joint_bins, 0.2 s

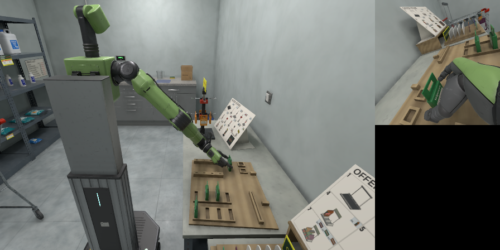R joints -30 48 64 -82 -156, 46 -709 909, 3 -85 -52, -100 -4 1, 50, tips 15 2 124, 15 91 125, 6 44 74, -10 40 66. Torso joints 875. Base. Camera -893 -468 1579, 91 1 -42, 2 -100 1

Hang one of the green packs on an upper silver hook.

128 128 128 128 128 121 128 133 128 128 124 128 128 128 128 128 128 128 128 128 128 128
